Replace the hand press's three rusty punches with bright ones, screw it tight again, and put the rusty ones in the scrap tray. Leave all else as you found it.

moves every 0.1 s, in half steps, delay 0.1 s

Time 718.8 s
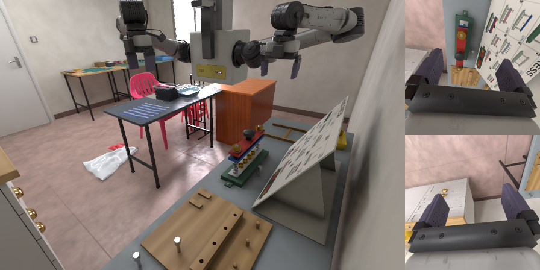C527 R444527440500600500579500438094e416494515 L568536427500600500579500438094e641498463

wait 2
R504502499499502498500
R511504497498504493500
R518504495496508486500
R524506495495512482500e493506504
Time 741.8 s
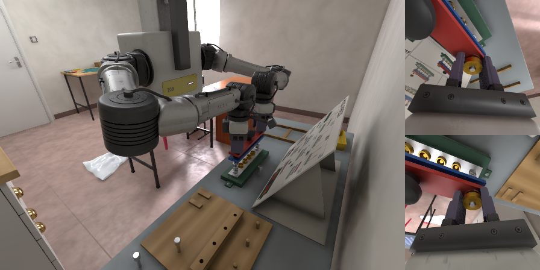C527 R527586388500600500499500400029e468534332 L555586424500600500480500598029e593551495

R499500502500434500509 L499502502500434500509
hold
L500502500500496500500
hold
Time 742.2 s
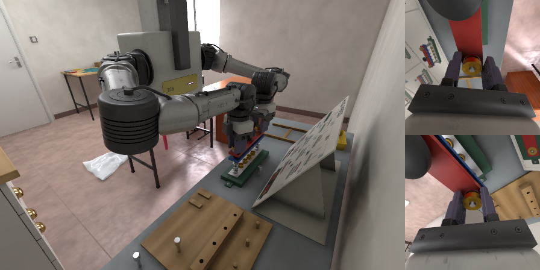C527 R527586388500600500538500408037e468533332 L555586424500600500443500582038e593554495

R500500500500500500500
hold
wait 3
R500500500500546500500 L500500500500546500500
R500500500500594500500 L500500500500594500500
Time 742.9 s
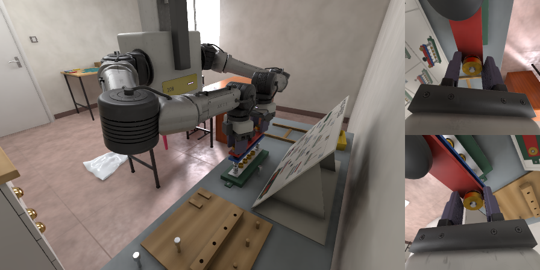C527 R527586388500600500538500408038e468533332 L555586424500600500443500582038e593554495

R500500500500610500500 L501500502500610500500
R500500500500612500500 L500500500499612502500e508476502
R500500500500612500500e498504499 L500498500500612500500
R501502498500612500500 L500498500500612500500
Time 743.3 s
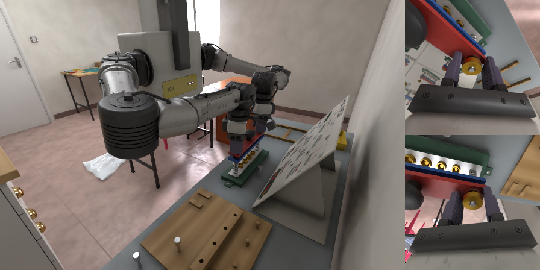C527 R527586388500600500464500407038e468536332 L555586424500600500516500599038e594551495

R501500498498612499500 L500500500500612500500
R500500500499612502500 L500502500500612500500
R499500502500610500500 L500500500500610500500
R500502500500610500500 L500500500500610500500
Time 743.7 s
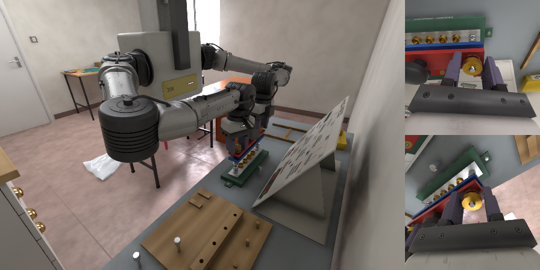C527 R527586388500600500407500464038e467538332 L555586424500600500584500554038e595547495

R500500500500612500500e498506499 L500500500500612500500
R500500500500612500500 L500500500500612500500
R500500500500612500500 L500498500500612500500e504478499
R500500500500610500500 L500500500500610500500
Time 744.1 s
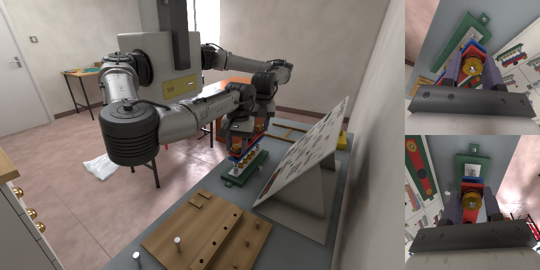C527 R527586388500600500411500546038e467540332 L555586424500600500597500474038e595544495

R500500500500610500500 L500500500500610500500
R500500500500612500500 L500500500500612500500
R499500502500612500500 L500500500500612500500
R500500500499612502500e501510502 L500500500500612500500
